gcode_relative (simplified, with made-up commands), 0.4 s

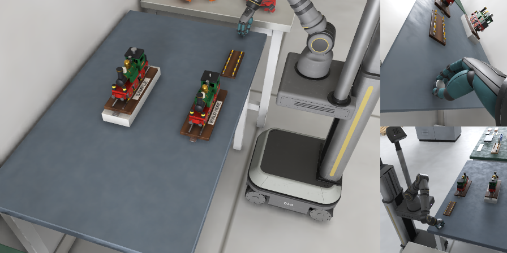R 395 -173 13, 0 0 -100, 50 86 0, 16, tips 13 22 105, 20 51 105, 6 52 105. Base. Camera 143 1389 1061, 22 -64 -74, -95 -31 -1

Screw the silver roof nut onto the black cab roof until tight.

G91 G1 X0.4 Y8.3 Z19.1 A0.0 B0.0 C0.5 S0.4
M100 (thumb) 0.5 0.3 -0.1
M100 (index) -0.6 -0.9 0.1
